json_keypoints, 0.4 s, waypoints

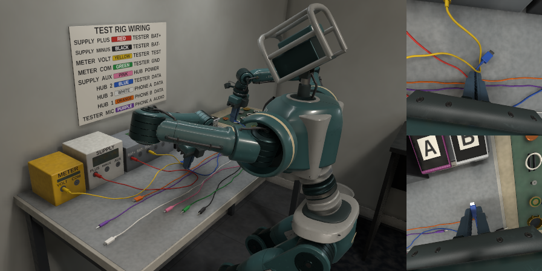R 431 -281 92, 18 1 -98, 0 -100 -1, 11. L 386 121 25, 34 -6 -94, -17 -98 0, 2. Base. Camera -304 1012 611, 53 -76 -38, -81 -59 4
{"right": {"points": [409.0, -281.3, 210.5, 430.5, -264.9, 92.5, 430.6, -296.2, 92.3]}, "left": {"points": [345.0, 128.3, 137.8, 384.4, 109.5, 25.4, 388.3, 131.6, 25.3]}, "base": [0.0, 0.0, 0.000]}

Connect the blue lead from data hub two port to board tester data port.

{"right": {"points": [409.1, -281.4, 210.4, 430.6, -270.6, 92.4, 430.7, -290.7, 92.3]}, "left": {"points": [339.4, 136.9, 137.3, 384.9, 130.1, 26.0, 383.5, 150.4, 26.1]}, "base": [-0.1, -0.2, 0.000]}
